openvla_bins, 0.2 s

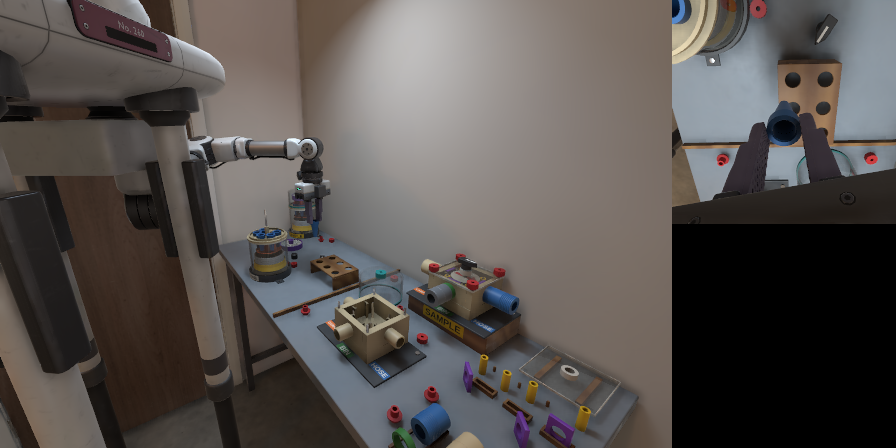R -71 -18 991, 3 95 30, 71 -23 67, 28. Base. Camera 491, -2 -95 -31

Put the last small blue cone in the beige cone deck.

93 112 138 128 116 122 59 128 128 128
